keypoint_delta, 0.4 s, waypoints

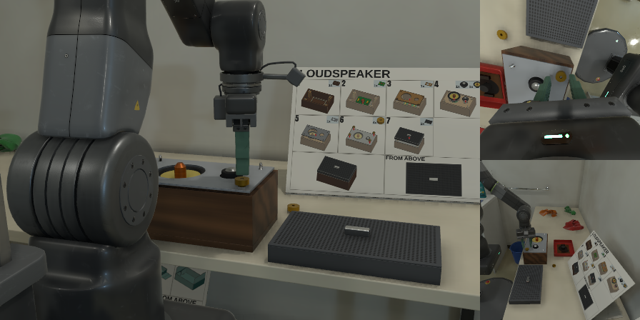R 1 236 854, 0 100 0, -3 0 -100, 36. Base. Camera 381, 0 26 97, 100 1 0

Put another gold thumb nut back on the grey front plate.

R527489543483499504518499494 B500500500
